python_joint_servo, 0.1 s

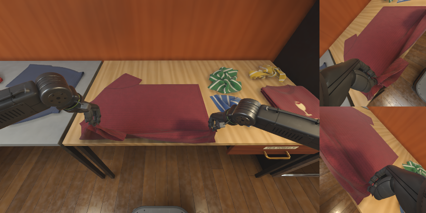R joints 62 68 -82 117 57 -57 41, 457 -247 851, -21 -1 -98, 94 26 -20, 0, tips 15 38 102, 19 50 105, 3 48 105, -11 44 102, -24 45 92. L joints 74 71 -76 124 76 -78 43, 416 251 947, -37 3 -93, -91 19 37, 0, tips 12 -41 101, 18 -49 105, 3 -46 104, -10 -43 102, -23 -45 92. Torso joints 713. Base. Head 0 49. Camera 131 0 1381, 66 0 -75, 0 -100 0
right.servo_j([1.079, 1.179, -1.431, 2.034, 1.002, -0.992, 0.723])
right.gripper.move(0.000)
right.move_thumb(0.015, 0.038, 0.102)
right.move_index(0.019, 0.050, 0.105)
right.move_middle(0.003, 0.048, 0.105)
right.move_ring(-0.011, 0.044, 0.102)
right.move_little(-0.024, 0.045, 0.092)
left.servo_j([1.283, 1.238, -1.334, 2.167, 1.328, -1.365, 0.748])
left.gripper.move(0.000)
left.move_thumb(0.012, -0.041, 0.101)
left.move_index(0.018, -0.049, 0.105)
left.move_middle(0.003, -0.046, 0.104)
left.move_ring(-0.010, -0.043, 0.102)
left.move_little(-0.023, -0.045, 0.092)
torso.move(0.713)
base.move(0.000, 0.000, 0.000)
head.move(0.001, 0.850)

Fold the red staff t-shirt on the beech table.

right.servo_j([1.107, 1.139, -1.424, 1.970, 1.080, -1.033, 0.678])
right.move_thumb(0.019, 0.071, 0.079)
right.move_index(0.017, 0.028, 0.094)
right.move_middle(0.004, 0.037, 0.099)
left.servo_j([1.371, 1.169, -1.390, 2.049, 1.346, -1.352, 0.702])
left.move_thumb(0.019, -0.072, 0.078)
left.move_index(0.017, -0.025, 0.093)
left.move_middle(0.004, -0.037, 0.100)
left.move_ring(-0.010, -0.044, 0.102)
torso.move(0.715)
